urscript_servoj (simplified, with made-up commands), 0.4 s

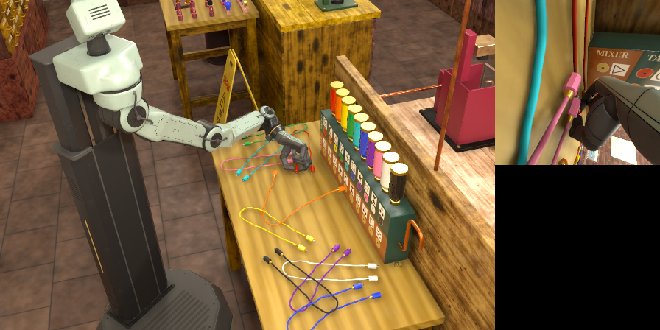R joints -87 44 37 -62 -95 35, 311 562 6, 47 -68 -56, 82 57 0, 1, tips 22 44 127, 24 74 129, 8 54 76, -13 50 68. Torso joints 573. Base. Camera 1251 -811 1331, -52 60 -61, 78 62 -6
servoj([-1.5268, 0.7647, 0.6483, -1.0832, -1.6591, 0.6073])
rq_move(253)
set_thumb([0.022, 0.044, 0.127])
set_index([0.024, 0.074, 0.129])
set_middle([0.008, 0.054, 0.076])
set_ring([-0.013, 0.050, 0.068])
set_torso([0.573])
set_base([0.000, 0.000, 0.0000])

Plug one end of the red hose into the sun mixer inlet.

servoj([-1.5280, 0.7114, 0.7978, -1.0960, -1.6751, 0.5042])
rq_move(255)
set_thumb([0.024, 0.060, 0.119])
set_index([0.027, 0.056, 0.121])
set_ring([-0.014, 0.052, 0.067])
